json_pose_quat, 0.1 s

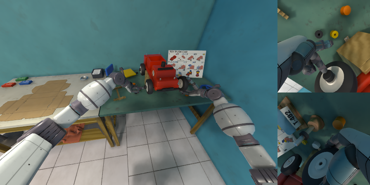R 821 -515 922, 85 47 23, 26 0 -96, 119, tips 22 -15 151, 30 133 152, 6 132 154. L 823 -137 924, 5 -98 -20, -25 -21 94, 0, tips 76 -105 110, 24 -72 157, 8 -54 93. Base. Head -9 41. Camera 214 -13 1413, 74 -11 -66, -15 -99 0
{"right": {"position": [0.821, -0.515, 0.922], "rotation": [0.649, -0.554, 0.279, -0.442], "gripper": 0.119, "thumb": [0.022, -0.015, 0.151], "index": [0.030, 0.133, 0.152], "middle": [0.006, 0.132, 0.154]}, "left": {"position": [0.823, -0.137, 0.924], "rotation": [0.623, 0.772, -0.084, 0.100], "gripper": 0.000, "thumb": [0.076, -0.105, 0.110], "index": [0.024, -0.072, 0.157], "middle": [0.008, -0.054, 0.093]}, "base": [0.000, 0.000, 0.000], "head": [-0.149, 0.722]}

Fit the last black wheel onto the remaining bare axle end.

{"right": {"position": [0.819, -0.510, 0.922], "gripper": 0.112, "thumb": [0.021, 0.001, 0.154], "index": [0.029, 0.114, 0.157], "middle": [0.007, 0.119, 0.156]}, "left": {"position": [0.823, -0.141, 0.924], "rotation": [0.626, 0.769, -0.083, 0.100], "thumb": [0.036, -0.053, 0.097], "index": [0.024, -0.068, 0.156], "middle": [0.008, -0.055, 0.093]}, "head": [-0.152, 0.720]}
